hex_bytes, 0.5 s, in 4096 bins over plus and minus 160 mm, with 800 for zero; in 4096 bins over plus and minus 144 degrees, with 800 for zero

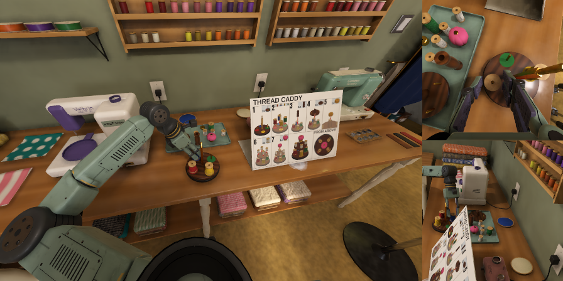R -70 465 431, 41 89 20, 44 0 -90, 41. Base. Camera 536, 0 68 73, 100 0 0

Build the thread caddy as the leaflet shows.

A89641698857800757A94800800800
